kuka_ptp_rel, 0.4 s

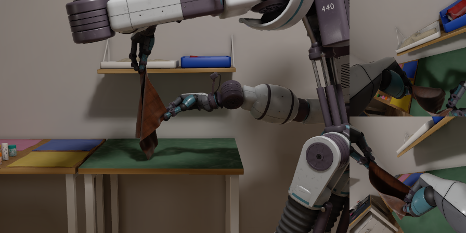R joints 22 31 -47 124 -11 -42 113, 549 79 944, 31 85 -42, 94 -34 2, 0, tips 21 46 154, 30 63 155, 6 61 154. L joints 86 53 -72 127 47 -81 55, 626 137 1122, 8 8 -99, -97 25 -6, 0, tips 20 -49 154, 30 -62 155, 6 -59 154. Torso joints 541. Base. Camera -784 1398 1202, 69 -71 -14, -72 -70 -1

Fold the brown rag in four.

R: PTP_REL {A1 4.41, A2 5.07, A3 -2.20, A4 5.37, A5 4.70, A6 -11.36, A7 -5.02}
L: PTP_REL {A1 -3.16, A2 3.34, A3 0.11, A4 2.97, A5 -4.33, A6 3.63, A7 3.15}
